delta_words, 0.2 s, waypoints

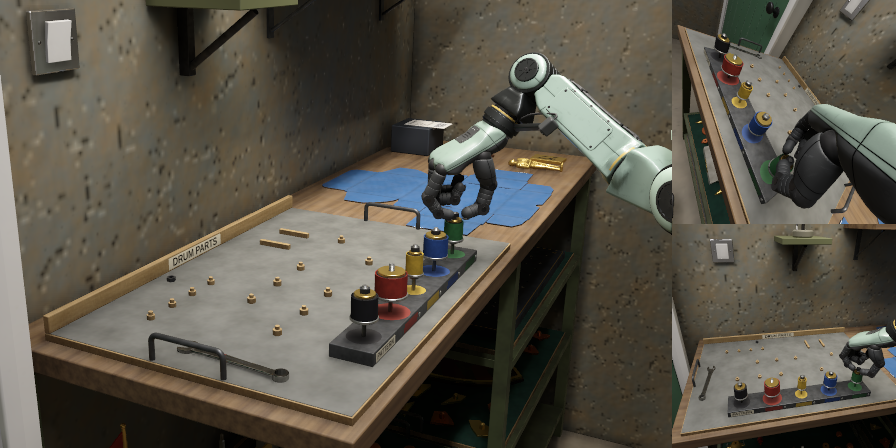R 207 419 1310, 0 100 0, -99 0 -15, 3, tips 22 40 129, 24 72 130, 8 52 89, -14 48 79. Base. Camera 514, 0 31 95, 100 -1 0

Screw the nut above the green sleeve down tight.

R right 2 away 11 tipaway 0 close 1t500501500i500500500m500500500r500500500 B500500500
